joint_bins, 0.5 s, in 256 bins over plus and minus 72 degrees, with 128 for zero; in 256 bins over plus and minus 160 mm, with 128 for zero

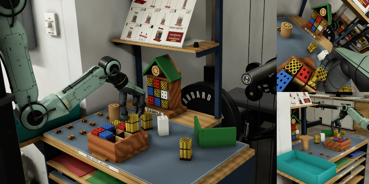R joints 33 -2 118 5 -84 -14, 475 -215 873, -8 -3 -100, 95 -32 -7, 39, tips 19 25 148, 31 83 150, 8 83 150, -13 51 67. Torso joints 687. Base. Camera -831 -941 1473, 84 44 -32, 45 -89 -6

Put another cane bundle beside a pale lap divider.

136 121 118 139 147 120 54 128 128 128 128 128 128 128 128 128 128 128 128 128 128 128 128
